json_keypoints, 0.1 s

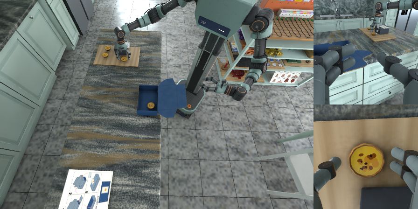R 471 -591 927, 14 10 -98, 57 -82 0, 76, tips 0 -47 145, 12 46 146, -12 46 146. L 429 152 1129, 18 -98 -10, -98 -17 -2, 32, tips 0 25 145, 12 -24 146, -12 -24 147. Base. Camera 1095 212 1910, -38 -24 -89, -59 80 3
{"right": {"points": [454.0, -603.5, 1044.9, 443.6, -551.8, 926.9, 498.6, -630.2, 926.6], "thumb": [0.0, -46.9, 145.5], "index": [11.5, 46.0, 146.5], "middle": [-11.5, 46.1, 146.5]}, "left": {"points": [407.5, 269.6, 1141.4, 403.0, 147.6, 1128.6, 454.3, 156.7, 1129.6], "thumb": [0.0, 25.4, 145.2], "index": [11.5, -23.5, 146.2], "middle": [-11.5, -24.0, 146.8]}, "base": [0.0, 0.0, 0.000]}

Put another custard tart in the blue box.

{"right": {"points": [453.9, -603.4, 1031.6, 443.6, -552.1, 913.4, 498.8, -630.8, 913.5], "thumb": [0.0, -47.1, 145.5], "index": [11.5, 46.4, 146.4], "middle": [-11.5, 46.5, 146.4]}, "left": {"points": [407.5, 269.3, 1141.3, 403.2, 147.3, 1128.7, 454.1, 156.3, 1129.6], "thumb": [0.0, 25.5, 145.2], "index": [11.5, -23.9, 146.3], "middle": [-11.5, -23.5, 146.0]}, "base": [-0.1, -0.2, 0.000]}
